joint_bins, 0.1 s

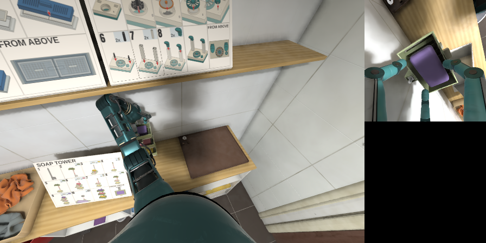R joints -36 48 76 -41 -106 -117, 563 262 1113, 6 4 -100, -72 69 -2, 89, tips 0 -54 153, 44 26 152, -46 27 152. Torso joints 791. Base. Head 1 49. Camera 108 2 1683, 66 1 -75, 2 -100 0

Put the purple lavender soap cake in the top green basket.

128 128 131 127 126 126 153 128 128 128 127 127 128 129 127 128 128 128 128 128 128 128
